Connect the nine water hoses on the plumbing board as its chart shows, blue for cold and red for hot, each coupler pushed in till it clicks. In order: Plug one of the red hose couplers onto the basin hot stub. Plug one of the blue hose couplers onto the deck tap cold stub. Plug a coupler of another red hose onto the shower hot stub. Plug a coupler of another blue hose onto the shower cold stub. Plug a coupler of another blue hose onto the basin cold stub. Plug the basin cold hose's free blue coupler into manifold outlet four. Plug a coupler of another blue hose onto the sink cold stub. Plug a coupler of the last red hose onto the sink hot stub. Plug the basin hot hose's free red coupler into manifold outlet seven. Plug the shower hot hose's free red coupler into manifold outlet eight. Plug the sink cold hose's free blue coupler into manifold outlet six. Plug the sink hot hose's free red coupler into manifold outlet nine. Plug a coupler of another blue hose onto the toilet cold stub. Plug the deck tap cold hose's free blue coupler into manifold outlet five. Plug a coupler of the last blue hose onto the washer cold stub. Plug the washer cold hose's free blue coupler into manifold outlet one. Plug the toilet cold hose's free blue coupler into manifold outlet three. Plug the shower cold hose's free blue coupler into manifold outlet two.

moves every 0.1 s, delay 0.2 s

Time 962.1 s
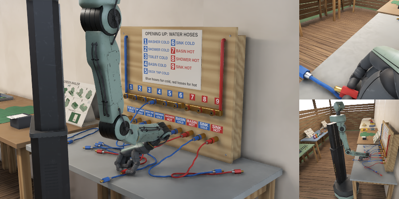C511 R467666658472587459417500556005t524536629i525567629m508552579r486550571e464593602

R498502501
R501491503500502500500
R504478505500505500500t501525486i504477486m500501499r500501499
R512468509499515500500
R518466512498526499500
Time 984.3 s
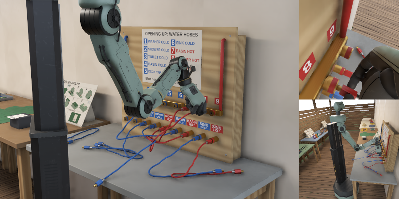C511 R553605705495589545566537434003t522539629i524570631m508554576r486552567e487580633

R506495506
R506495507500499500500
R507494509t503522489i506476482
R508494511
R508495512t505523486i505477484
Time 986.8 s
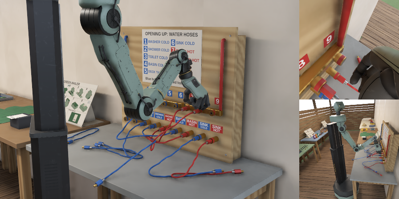C511 R551596695486592538582532453019t522530628i523584631m508553589r486548579e487581629

R507518481488469500500
R510519483489469498500
R511519484490468496500
R511519485491468495500
R511520486492468494500
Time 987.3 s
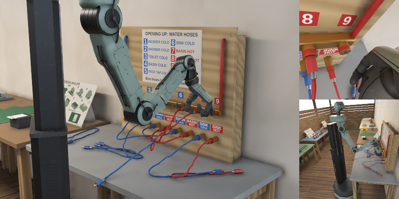C511 R553605683474597504597526503018t522530628i523583631m508552589r486548579e487584622

R512519486493468492500
R512519487494469491500
R512520487495469491500
R511520487495468490500
R511520487497468490500
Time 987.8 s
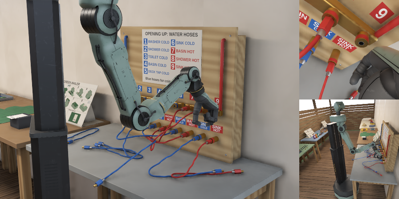C511 R561617674496597477578517560018t522530628i523583631m508552589r486548579e483588613

R511521487498469490500
R510521487499470489500
R509521488500472490500
R509521488501474491500
R509520489502475491500
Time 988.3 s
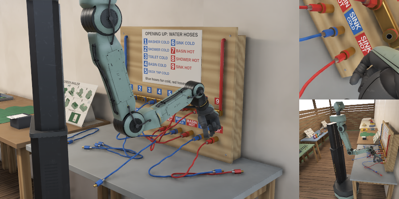C511 R569628667528594480534510594018t522530628i523583631m508552589r486548579e477591603

R508521489503476492500
R507522489503477492500
R506523489504478492500
R505525490504481493500
R502528491503484495500
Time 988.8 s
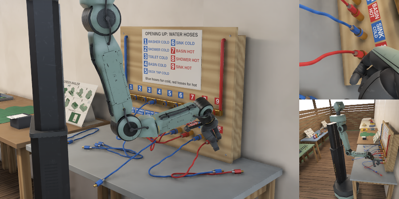C511 R574640662547588502491502600018t522530628i523583631m508552589r486548579e475592598

R500521495502490497500
R500509498501496499500
hold
hold
R499500501
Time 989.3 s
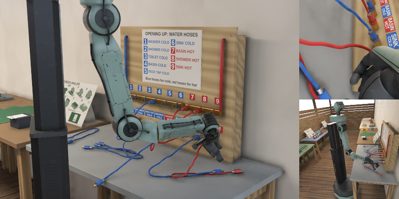C511 R575648660550586514475499597018t522530628i523583631m508552589r486548579e477592597

R498502507501500500500t500496501i500504500
R496505512502500501500t499492501i499507500
R496508512503500501500t498490506i498510505
R496510510503500501500t497490511i498507509
R498511506503500502500t498490515i498510515
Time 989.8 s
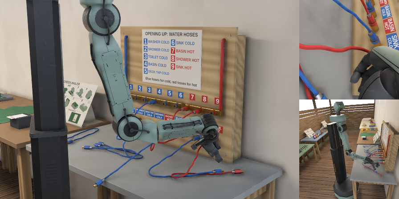C511 R573650664549586516475497597029t521523631i522590632m508552589r486548579e477592597

R499511503503499502500t499492514i499509514
R500511501503499501500t502495508
R500510501503500501500t501498503i500501503
R500507500
R499505501
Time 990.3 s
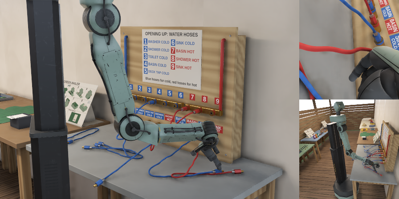C511 R572656666546586521474491596047t521511648i520602650m508552589r486548579e479591598

R498504505500497500500t499499500
R496504509500493500500
R495502511500492500500
R494501511500492500500
R497500508500495500500
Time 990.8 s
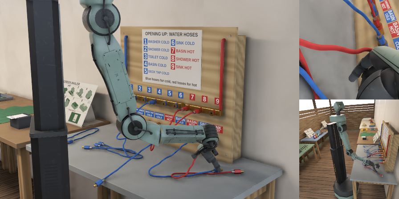C511 R571659670544586524467491594048t519510649i520602650m508552589r486548579e481591599

R498500503
hold
hold
hold
R503504498499499499500t500501499i500498497
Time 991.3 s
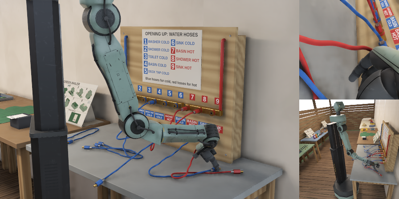C511 R570659672543586526463490592048t519510649i520601650m508552589r486548579e483590600

R506507496498499499500t500505494i500495491
R508509494496499499500t501509486i501493486
R509509492496498498500t502510482i502492484
R508509492496498498500t502508487i502491490
R506508493496499498500t501505493
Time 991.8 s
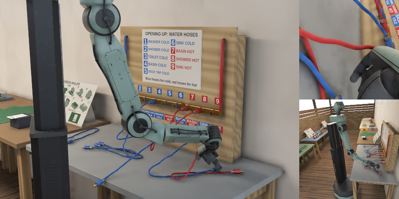C511 R573662669544586524460495592033t521520635i521592635m508552589r486548579e486589601

R504506496t501504498
R502505497498500499500i501496499
R501504498
Rt500501501i500498500
Rt501502500i500497499
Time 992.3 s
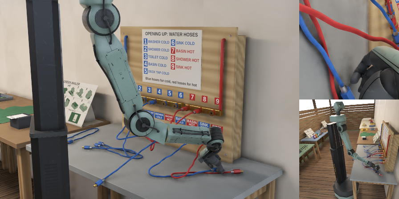C511 R575665667546586520459501591021t522528628i523584630m508552589r486548579e488588601

Rt502511498i502489496m500500497r500500497
Rt501501501i500499500m500500501r500500501
Rt501498502i500498502m500500501r500500501
Ri500498502
Ri500496501
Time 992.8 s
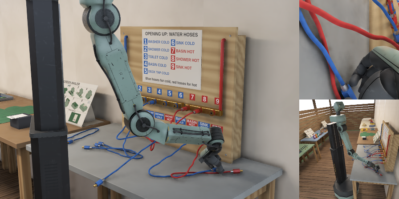C511 R575665667546586520459501591015t522532627i523579630m508552589r486548580e488588601

Ri501495500
Ri501495500
Ri501495500
Ri500495500
Ri500495500
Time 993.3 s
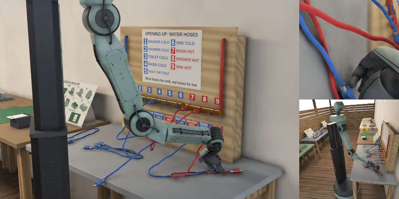C511 R575665667546586520459501591012t522531627i525571631m508552589r486548580e488588601

Ri500495500
Ri501495500
Ri501495500
Rt501502501i501496498
Rt502512497i502488492m500500497r500500497
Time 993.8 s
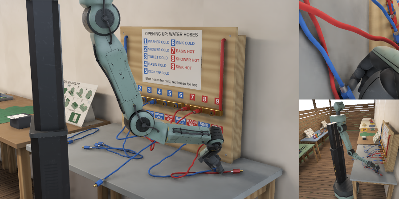C511 R575665667546586520459501591009t522530627i525565631m508552589r486548580e488588601

Rt503521493i504481486m500500496r500500496
Rt503524490i504477484
Rt503523488i504475482m500500496r500500497
Rt503524487i505473481m500500496r500500497
Rm500500496r500500497
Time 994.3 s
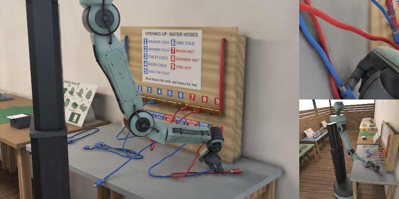C511 R575664666546586519460501591005t521535629i525566632m508552585r486548575e488588601

R500504502t504524486i506472479m500500496r500501497
Rt504524486m500500496r500501497
hold
Rm500501497r500501497
hold
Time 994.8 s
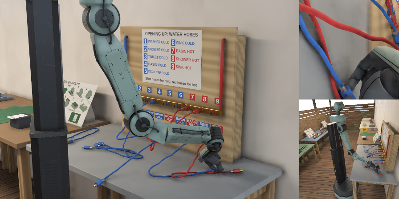C511 R575664667546586520460501591005t521536630i525567633m508553578r486550570e488588601

hold
Rt504525486m500501499r500502498
hold
hold
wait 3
R500498500
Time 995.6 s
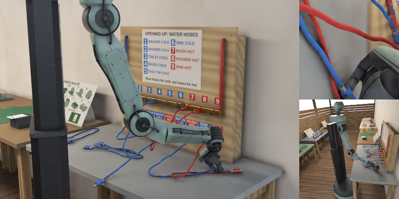C511 R575664667546586520460501591005t521536630i525567633m508554576r486552567e488588601

R500492500
R501488497501502500500
R500487492501505500500
R498491487500509500500
R498497482500512500500
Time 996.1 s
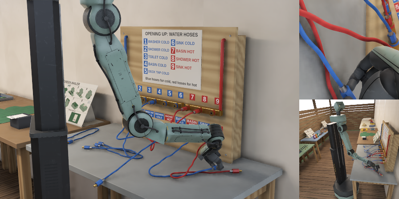C511 R575660665547586519463500593005t521536630i525567633m508554576r486552567e485590600

R498500478500515500500
R498500475500516500500
R498500475500517500500
R498500476500517500500
R498502478500516499500
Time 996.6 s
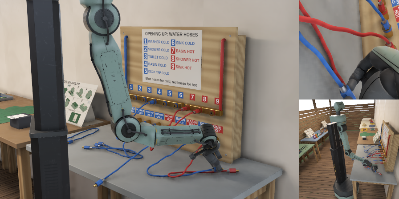C511 R574659652549587505490500599005t521536630i525567633m508554576r486552567e473593595

R498504480499514499500
R499505485499510500500
R500506491500506500500
R500507496500503500500
R499508499
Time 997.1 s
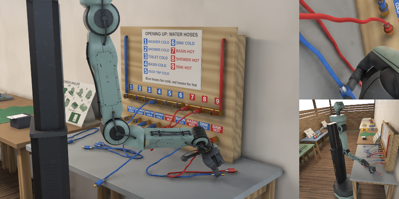C511 R574661642550587494512500599005t521536630i525567633m508554576r486552567e465594592

R499506500
R500504500
hold
hold
hold
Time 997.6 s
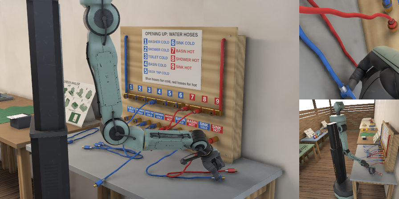C511 R574664642549587494513500599005t521536630i525567633m508554576r486552567e465594592

Rt502513494i503484491
Rt499500500i500499500
Rt500499500i501500500
Ri500501500
Rt500499499i500500499
Rt500499499i500501499
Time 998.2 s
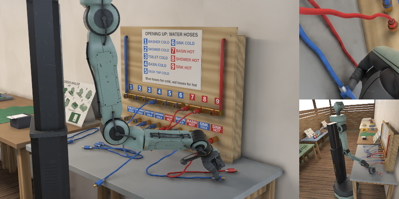C511 R574664642549587494513500599008t521535630i525569634m508554576r486552567e465594592

Rt500495500i500504499m500500501r500500501
Rt501492500i499511497m500499506r500498505
Rt501492499i498513497m500500507r500496508
Rt501497499i499508498m500500507r500497508
Rt501502499m500500506r500499506
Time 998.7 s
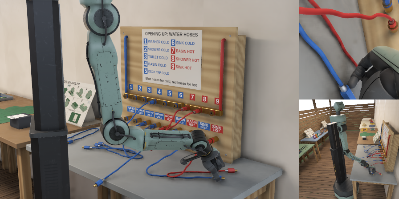C511 R574664642549587494513500599020t521527630i523579631m508554581r486550572e465594592

Rt501504500i500499500m500499506r500500505
Rt500504500
Rt500503500m500499503
Rt500503500
hold
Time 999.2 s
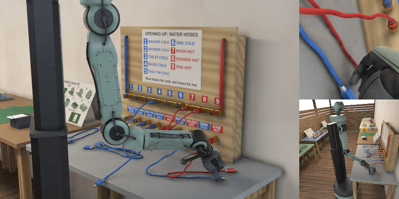C511 R574664642549587494513500599017t522530629i523581630m508552589r486548579e465594592

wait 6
R500501500
R501502499500499500500
R501503498
R501503497
R501502498
R501501499
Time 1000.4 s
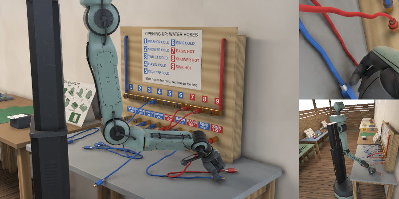C511 R574665641549587494512500599015t522532629i523581630m508552590r486548579e466594592

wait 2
Ri500498500
Rt500504500i501495500
hold
Rt500504500i501495500
Ri500495500
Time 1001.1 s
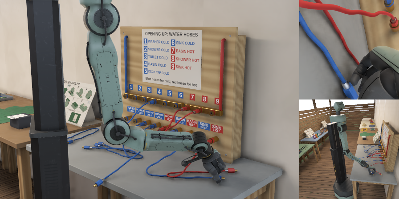C511 R574665641549587494512500599012t522534629i523578630m508552590r486548579e466594592

Ri500495500
Rt500502499i500495500
Rt500501499i500500501
Rt501507496i502493496m500500498r500500499
Rt502516492i503485491m500499496r500500496
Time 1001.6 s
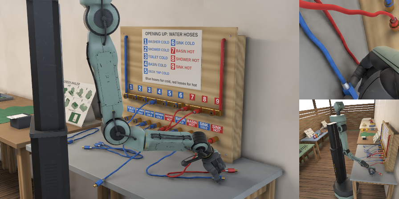C511 R574665641549587494512500599006t522537629i524572631m508552590r486548579e466594592

Rt502519491i503482489
Rt501514494i502487493m500500496r500500496
Rt501511496i501489495m500500496r500500497
Rt502511496i499488495m500500496r500500497
Rt502509497i501490496m500500496r500501497
